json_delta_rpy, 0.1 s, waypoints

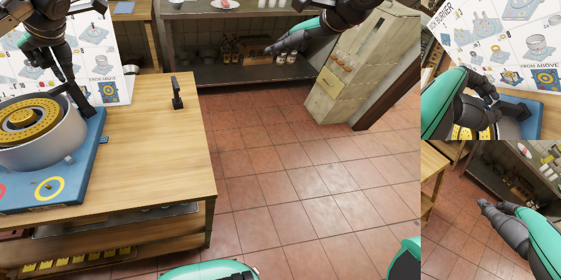R 549 -299 177, -1 1 -100, 100 0 -1, 27, tips 68 88 87, 31 126 112, 6 134 118, -20 126 113, -45 107 98. L 619 272 153, -9 13 -99, -74 -67 -2, 14, tips 15 -31 125, 24 -61 125, 6 -61 126, -10 -43 56, -22 -42 51. Base. Head -10 42. Camera 147 -14 424, 61 -13 -78, -17 -99 3

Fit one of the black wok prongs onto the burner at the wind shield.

{"right": {"position": {"x": -0.3, "y": -0.4, "z": 0.4}, "rotation": {"roll": 0.1, "pitch": 0.0, "yaw": -0.6}, "thumb": {"thumb_x": -0.1, "thumb_y": 0.0, "thumb_z": 0.1}, "index": {"index_x": 0.0, "index_y": 0.2, "index_z": -0.1}, "middle": {"middle_x": -0.6, "middle_y": -0.3, "middle_z": 0.5}, "ring": {"ring_x": -0.2, "ring_y": -0.5, "ring_z": 0.2}, "little": {"little_x": 0.0, "little_y": 0.1, "little_z": -0.1}}, "left": {"position": {"x": 4.8, "y": -31.3, "z": 20.0}, "rotation": {"roll": -0.9, "pitch": -0.5, "yaw": -14.4}, "grip": 0.34, "thumb": {"thumb_x": 0.0, "thumb_y": 10.1, "thumb_z": -1.0}, "index": {"index_x": 0.0, "index_y": -11.6, "index_z": 0.0}, "middle": {"middle_x": 0.0, "middle_y": -11.1, "middle_z": -1.0}, "ring": {"ring_x": 0.0, "ring_y": 2.5, "ring_z": 3.5}, "little": {"little_x": 0.5, "little_y": 1.0, "little_z": 3.5}}, "base": {"forward": 0.1, "left": -0.3, "turn_left": 0.0}}
